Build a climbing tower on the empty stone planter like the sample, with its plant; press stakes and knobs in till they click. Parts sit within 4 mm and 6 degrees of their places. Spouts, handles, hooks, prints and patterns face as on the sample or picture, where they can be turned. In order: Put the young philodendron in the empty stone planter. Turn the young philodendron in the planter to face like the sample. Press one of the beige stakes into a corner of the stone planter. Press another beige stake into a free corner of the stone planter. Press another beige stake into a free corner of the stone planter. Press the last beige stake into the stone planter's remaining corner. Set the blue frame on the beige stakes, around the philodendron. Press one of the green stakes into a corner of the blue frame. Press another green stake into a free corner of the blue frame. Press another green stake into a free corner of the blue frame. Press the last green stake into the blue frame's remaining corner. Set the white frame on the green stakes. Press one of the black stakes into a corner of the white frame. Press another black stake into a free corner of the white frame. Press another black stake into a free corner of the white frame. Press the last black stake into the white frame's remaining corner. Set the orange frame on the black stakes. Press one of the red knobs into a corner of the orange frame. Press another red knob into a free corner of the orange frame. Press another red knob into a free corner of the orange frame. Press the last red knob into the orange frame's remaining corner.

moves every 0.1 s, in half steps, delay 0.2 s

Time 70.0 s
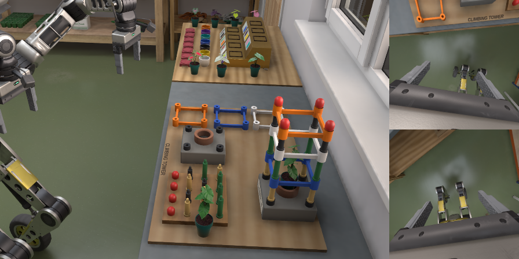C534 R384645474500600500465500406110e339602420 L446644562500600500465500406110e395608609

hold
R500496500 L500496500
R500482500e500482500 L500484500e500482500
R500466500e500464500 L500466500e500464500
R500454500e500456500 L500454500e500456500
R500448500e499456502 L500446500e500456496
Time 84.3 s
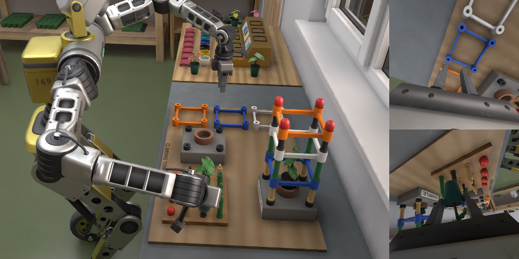C534 R510678444520571567404500528048e429630420 L530680591500600500515500401030e471606629

R489474580500462500500
R489484580500462500500
R489490580502462501500
R490494578503462499500
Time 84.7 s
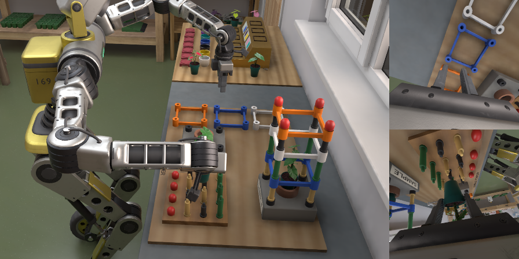C534 R508669461500571570400500501048e436627421 L530680591500600500515500401030e471606629

R488498577502464501500
R488502577500464500500
R490504578500462500500
R491506576500462500500
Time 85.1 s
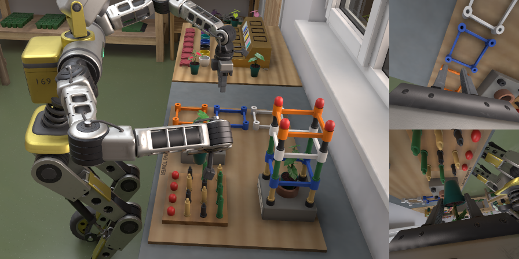C534 R506667478480571568404499473048e447625424 L530680591500600500515500401030e471605629

R494508573500464500500e565482540
R497508572502464501500e567486545
R502506575503464499500e569492553
R505510574500464500500
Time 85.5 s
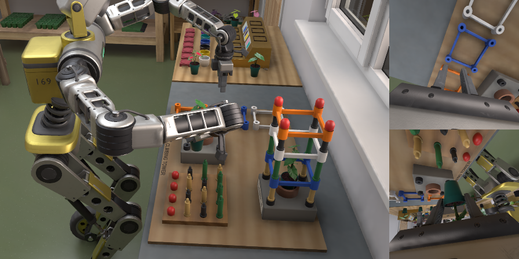C534 R504669495462571559416499446048e461622431 L530680591500600500515500401030e471606629

R509512572500464500500
R513514572500462500500
R518514570500462500500
R520518566500466500500
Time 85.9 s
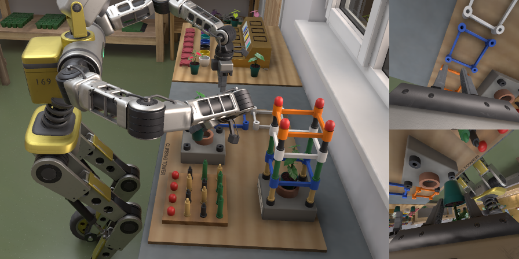C534 R505671511447571547434499425048e476621445 L530680591500600500515500401030e471606629

R520520557501470498500
R517522542501478498500
R511522526500486500500e517508547
R505516512e508500524
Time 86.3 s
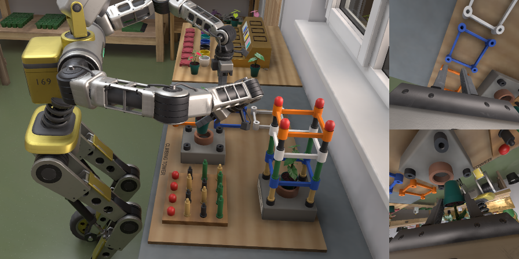C534 R509674525436570531456500410048e489623464 L530680591500600500515500401030e471606629

Re504498509
R500500500
hold
R500502500
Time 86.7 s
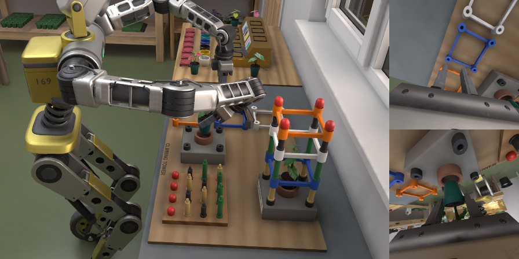C534 R511678529434570527462499408048e491624471 L530680591500600500515500401030e471605629

R500514500
R499528502
R499532502
R500530500
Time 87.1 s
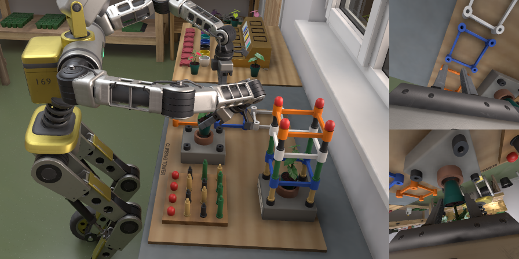C534 R511680529434570527462500408048e491625471 L530680591500600500515500401030e471606629

R500524500
R500516500
R500508500
hold
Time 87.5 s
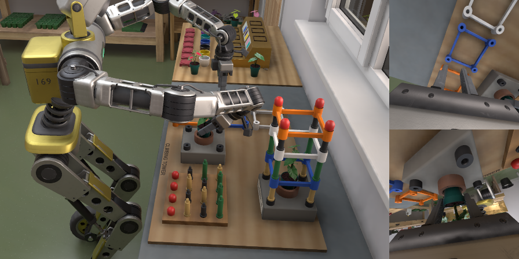C534 R511686529434570527461499408048e492628472 L530680591500600500515500401030e471606629

hold
R500500500500500500516
hold
hold
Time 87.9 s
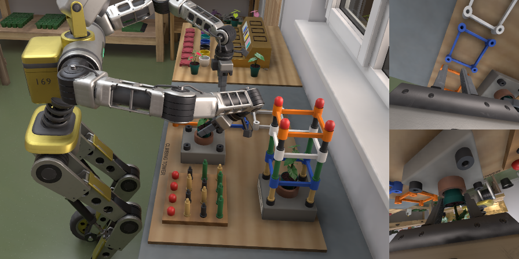C534 R511686529434570527461499408051e492629472 L530680591500600500515500401030e471606629

hold
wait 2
R500500500500504500500
R502500501500510500500
R502498501500520500500
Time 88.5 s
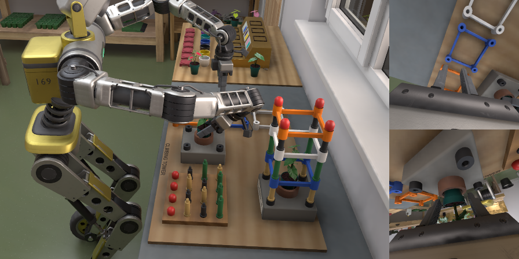C534 R511686529434570527461499408064e492629472 L530680591500600500515500401030e471606629

R500498500500530500500
R500500500500536500500
R502500501500538500500
R502500501500538500500
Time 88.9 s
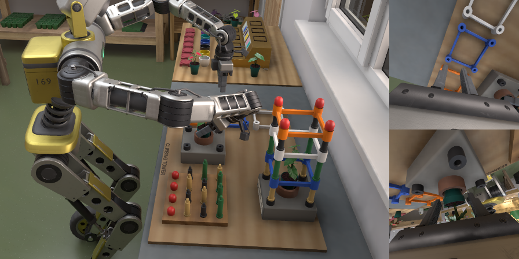C534 R511686529440571538446499416064e490629466 L530680591500600500515500401030e471606629

R502500501500536500500
R500500500500536500500e475492456
R502500501500538500500
R502500501502538501500
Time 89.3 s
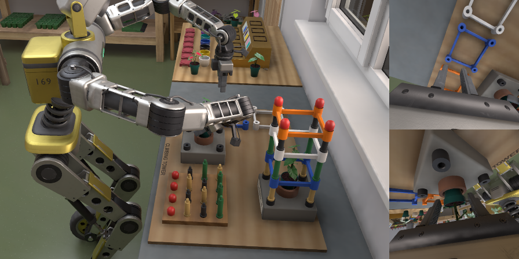C534 R511686530453571553424499435064e485628456 L530680591500600500515500401030e471606629

R502500501503538499500
R500500500500538500500
R500500500500536500500
R502500501500536500500e472488470
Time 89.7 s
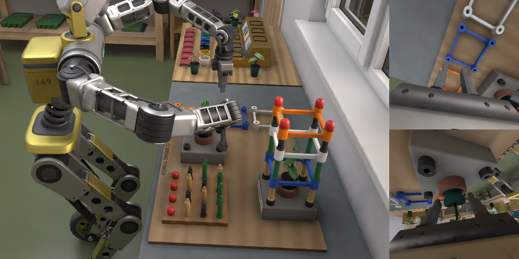C534 R512686530471570565409500459064e479627447 L530680591500600500515500401030e471606629

R503500499500538500500
R503500499500538500500
R500500500500536500500
R502498501500536500500
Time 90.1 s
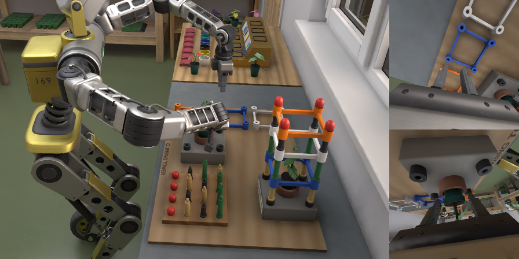C534 R512686530490570570401500487064e473625441 L530680591500600500515500401030e471605629

R501500498500536500500
R501502498500530500500
R500500500500522500500
R500500500500514500500
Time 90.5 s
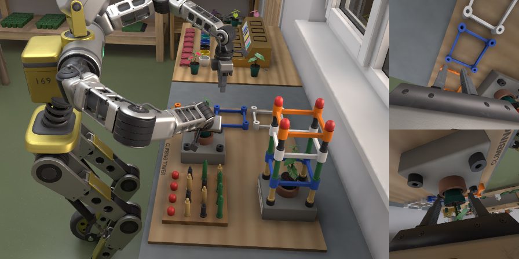C534 R512686530510570570401500514064e468622437 L530680591500600500515500401030e471605629

hold
hold
hold
R502500501500500500497
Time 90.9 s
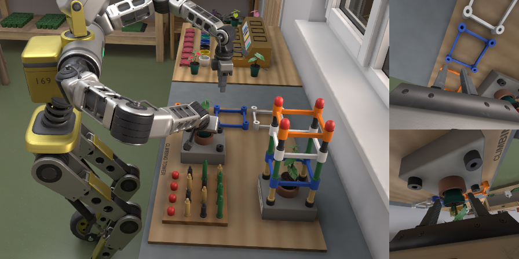C534 R512686530516570569402500522064e467620436 L530680591500600500515500401030e471605629

hold
R500500500500500500497
hold
R500500500500500500497
hold
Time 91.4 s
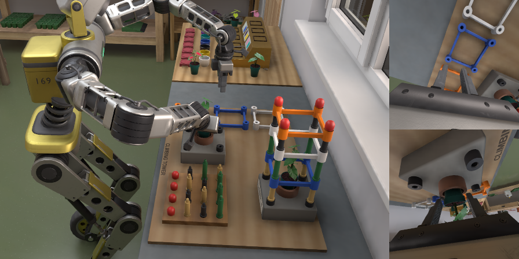C534 R512686530516570569402500522058e467620436 L530680591500600500515500401030e471605629

R500500500500500500497
hold
R500500500500500500497
hold
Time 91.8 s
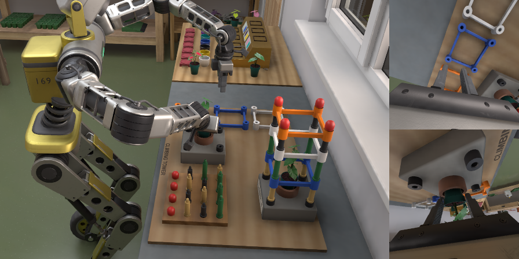C534 R512686530516570569402500522052e467620436 L530680591500600500515500401030e471605629

R500500500500500500497
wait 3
R500500500500496500500
R500500500500490500500
R500498500500482500500
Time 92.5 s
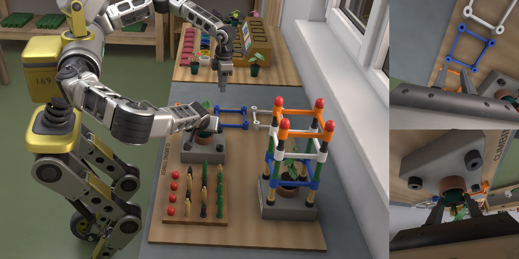C534 R512686530516570569402500522048e467620436 L530680591500600500515500401030e471605629

R498498499500474500500
R498498499500468500500
R499498502500466500500
R499500502500464500500
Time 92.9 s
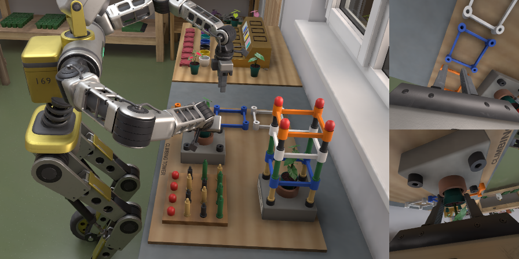C534 R512686530507570571400500509048e468623436 L530680591500600500515500401030e471605629

R497500501500464500500
R497500501500466500500
R500500500500466500500
R500500500500466500500
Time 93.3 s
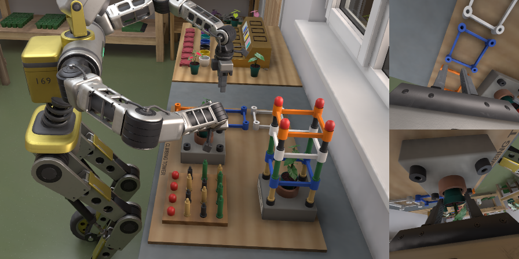C534 R512686530487570570402500482048e472626440 L530680591500600500515500401030e471605629

R498500499500466500500e528500532
R498500499500466500500
R498500499498466499500
R500500500498466499500
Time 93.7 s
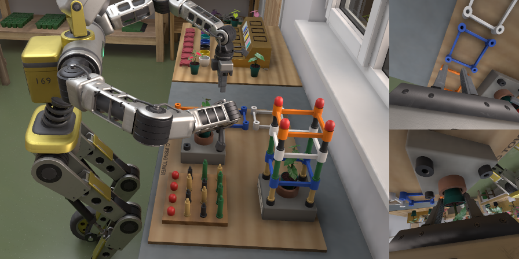C534 R511686530470570565409500458048e478627446 L530680591500600500515500401030e471605629

R500500500500464500500
R498500499500464500500
R498500499500466500500
R498500499500466500500
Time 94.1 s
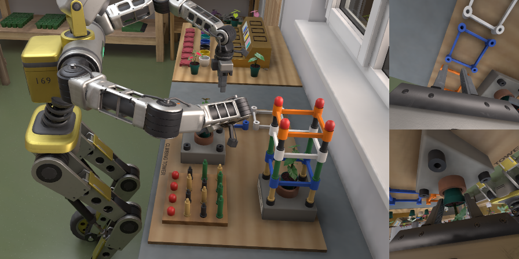C534 R511686530454570554424500435048e484628455 L530680591500600500515500401030e471605629

R498500499500466500500
R500502500500466500500
R500502500498468499500
R500502500498474499500
